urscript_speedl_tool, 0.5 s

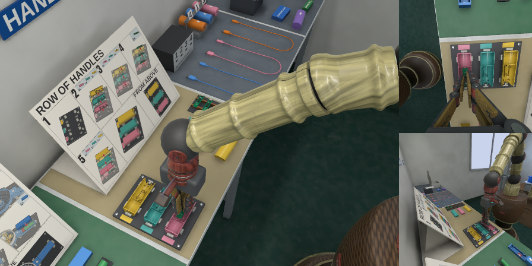R -23 815 407, 0 100 1, -89 -1 45, 6. Camera 864, 2 79 62, 100 -2 0

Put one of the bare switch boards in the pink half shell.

speedl(in_tool([0.000, -0.003, 0.014, 0.01, 0.01, -0.02]), a=5)
rq_move(236)
